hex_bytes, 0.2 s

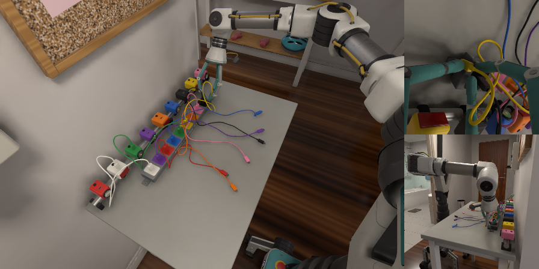R 0 643 706, -22 86 -46, -44 -51 -74, 15, tips 0 -18 200, 10 6 198, -11 6 198. Base. Camera 681, -3 79 62, 100 4 0

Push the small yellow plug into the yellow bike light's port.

80D8138048667687B1DB38007EB7F881580D8037ED8097FD800800800
